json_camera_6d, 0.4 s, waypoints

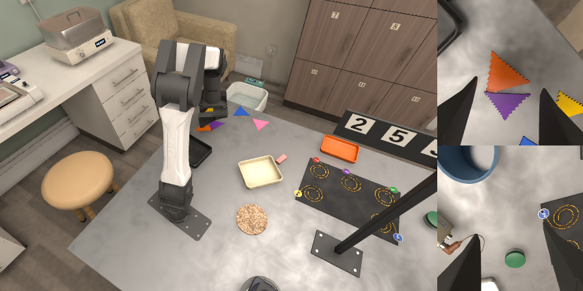R 514 226 479, -1 64 77, -84 -43 34, 75. L -65 -103 862, 1 63 77, -5 -77 63, 75. Camera 640, 0 -64 -77
{"right": {"position": [0.514, 0.226, 0.479], "rotation": [-0.546, 0.642, -0.537, -0.837, -0.428, 0.340], "gripper": 0.075}, "left": {"position": [-0.065, -0.103, 0.862], "rotation": [-0.999, 0.042, -0.023, -0.047, -0.773, 0.633], "gripper": 0.075}}

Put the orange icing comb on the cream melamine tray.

{"right": {"position": [0.514, 0.226, 0.479], "rotation": [-0.547, 0.642, -0.537, -0.837, -0.428, 0.340], "gripper": 0.075}, "left": {"position": [-0.056, -0.086, 0.886], "rotation": [-0.999, 0.039, -0.020, -0.043, -0.774, 0.632], "gripper": 0.072}}
